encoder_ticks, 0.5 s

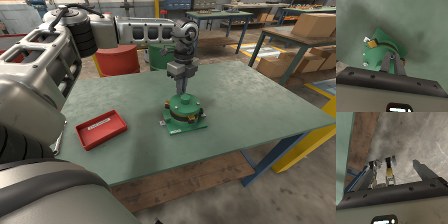R joints 118 58 -95 122 -67 98 -115, 341 -215 1067, 0 0 -100, 0 -100 0, 110. L joints 103 44 -104 83 -80 86 112, 514 257 968, 1 0 -100, 96 -27 0, 12. Torso joints 394. Base. Head 34 43. Camera 109 47 1272, 61 41 -68, 56 -83 0
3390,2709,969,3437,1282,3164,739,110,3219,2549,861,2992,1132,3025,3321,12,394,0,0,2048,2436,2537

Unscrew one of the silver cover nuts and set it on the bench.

3390,2709,969,3437,1282,3164,740,110,3255,2584,887,3052,1142,3074,3166,0,394,0,0,2048,2435,2537
